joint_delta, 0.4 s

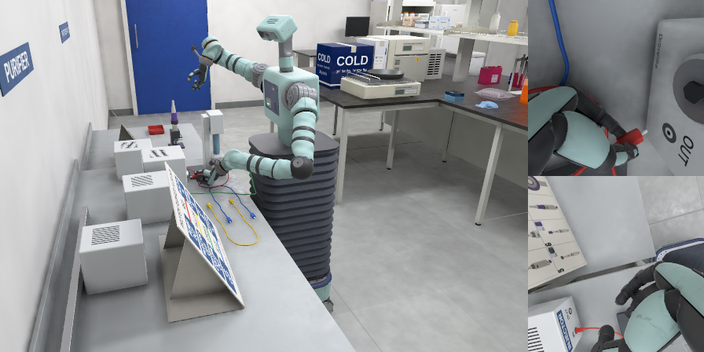R joints 89 78 -49 131 -122 113 10, 420 -191 1213, 81 33 -48, -38 -33 -86, 16, tips 14 19 91, 14 60 92, 5 36 62. L joints 17 48 -38 116 -155 47 -7, 464 134 894, 70 -71 -3, -2 -6 100, 2, tips 15 -29 104, 13 -50 105, 5 -37 53. Torso joints 296. Base. Camera 712 1757 1582, -29 -87 -39, -95 32 1

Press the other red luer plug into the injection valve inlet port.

R500500500500501500499501t500500500i500500500m500500499 L524519483480567464457498t499494498i501506498m500500500 B500500500
